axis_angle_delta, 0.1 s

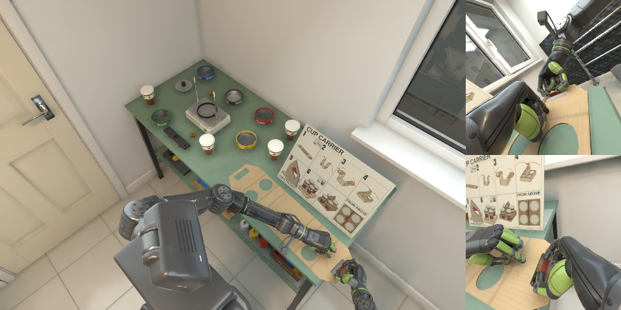R 517 -287 8, 3 71 -71, 100 -5 -1, 15, tips 18 25 107, 18 66 108, 6 45 66, -10 42 59, -22 41 53. L 523 -229 10, 21 -54 -81, -30 76 -58, 0, tips 21 -44 80, 17 -48 125, 7 -44 75, -10 -40 66, -22 -38 60. Base. Camera -12 -273 1266, 40 43 -81, 71 -70 -3

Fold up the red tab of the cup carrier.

right position: 0.0 -0.2 -0.1; rotation: 0.13 0.99 -0.01 0.4; gripper: 0.1; thumb: -0.1 0.3 -0.2; index: 0.1 -0.5 -0.2; middle: 0.0 0.0 0.0; ring: -0.1 0.0 -0.1; little: 0.0 0.0 0.0
left position: -0.1 0.3 -1.2; rotation: 0.98 0.10 0.18 1.2; thumb: 0.0 0.0 0.0; index: 0.3 1.4 -0.6; middle: 0.0 0.0 0.0; ring: 0.0 0.0 0.0; little: 0.0 0.0 0.0
base: 0.0 0.0 0.0
